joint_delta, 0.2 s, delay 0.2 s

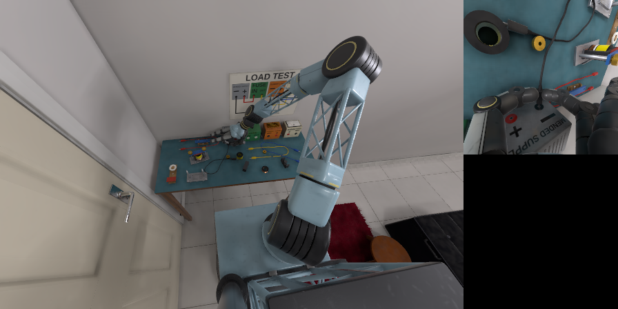R joints 35 55 40 113 2 24 -98, 655 122 836, 0 55 -84, 2 84 55, 4, tips 0 -16 157, 30 125 156, 0 12 159, -30 116 164. Torso joints 523. Camera 12 195 1667, 55 -8 -83, -15 -99 0

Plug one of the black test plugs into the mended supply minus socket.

R498502499491499505501496t500513492i500501499m500478486r500500500
